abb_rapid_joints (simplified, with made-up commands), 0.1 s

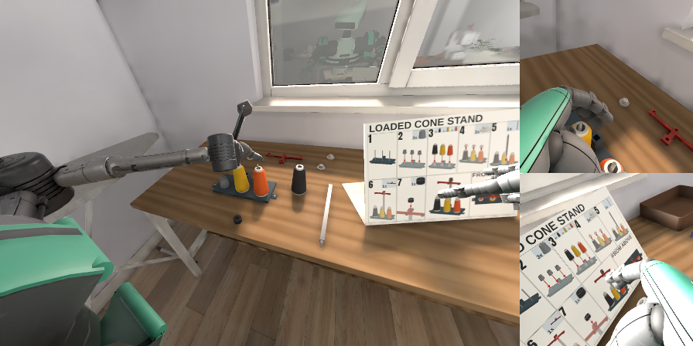R joints 71 57 -53 131 35 -80 119, 551 -129 238, 46 54 -70, 77 -64 1, 96, tips 15 -12 123, 23 106 124, 6 106 125, -10 40 66, -21 39 60. L joints 95 84 -88 133 29 -83 149, 534 350 196, 72 -15 -68, -21 -98 -1, 57, tips 15 -11 124, 24 -83 125, 6 -83 126, -10 -39 65, -22 -39 59. Torso joints 186. Base. Head 33 28. Camera 164 49 484, 63 47 -61, 53 -84 -11
T_ROB_R: MoveAbsJ [70.7,57.3,-52.9,131.1,35.0,-80.2,119.2], v10, fine, tool0;
T_ROB_R: g_MoveTo 96.0;
T_ROB_R: Set_thumb [15.1,-12.3,123.0];
T_ROB_R: Set_index [23.2,105.6,124.3];
T_ROB_R: Set_middle [6.1,106.4,125.3];
T_ROB_R: Set_ring [-10.0,39.8,66.2];
T_ROB_R: Set_little [-21.4,39.1,60.0];
T_ROB_L: MoveAbsJ [94.8,84.3,-87.5,133.5,29.2,-82.6,148.9], v10, fine, tool0;
T_ROB_L: g_MoveTo 57.4;
T_ROB_L: Set_thumb [15.3,-10.5,124.5];
T_ROB_L: Set_index [23.8,-82.8,125.0];
T_ROB_L: Set_middle [6.2,-83.1,125.5];
T_ROB_L: Set_ring [-9.6,-39.4,65.1];
T_ROB_L: Set_little [-21.5,-39.3,59.1];
Set_torso [185.9];
Set_base [0.0,0.0,0.0];
Set_head [32.6,28.3];

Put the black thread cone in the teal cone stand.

T_ROB_R: MoveAbsJ [70.4,57.4,-53.0,131.0,34.8,-79.9,119.3], v20, fine, tool0;
T_ROB_R: Set_thumb [14.9,-12.0,123.1];
T_ROB_R: Set_index [23.1,105.7,124.2];
T_ROB_R: Set_middle [6.0,106.4,125.3];
T_ROB_R: Set_ring [-10.6,39.6,66.8];
T_ROB_R: Set_little [-21.0,38.3,60.1];
T_ROB_L: MoveAbsJ [96.8,71.9,-90.7,130.7,28.5,-90.9,154.2], v500, fine, tool0;
T_ROB_L: g_MoveTo 58.0;
T_ROB_L: Set_thumb [15.6,-10.5,124.5];
T_ROB_L: Set_index [23.8,-83.0,125.0];
T_ROB_L: Set_middle [6.2,-83.6,125.5];
T_ROB_L: Set_ring [-9.6,-40.3,66.0];
T_ROB_L: Set_little [-21.5,-39.2,59.0];
Set_torso [187.2];
Set_base [-0.1,0.0,0.0];
